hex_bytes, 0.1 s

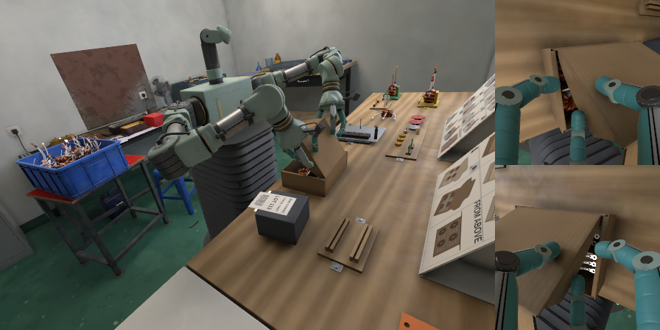R 135 337 657, 45 85 27, -78 52 -35, 46, tips 0 -31 147, 27 16 146, -26 16 146. L 260 338 820, -14 86 -50, -13 -51 -85, 47, tips 0 32 146, 27 -16 146, -28 -15 147. Base. Camera 472, -7 46 89, 99 16 0

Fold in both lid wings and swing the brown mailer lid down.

7CE84180981682C7E3AE18008008008008008008008008007D27C080E7EA834822A9C800800800800800800800800800800800800
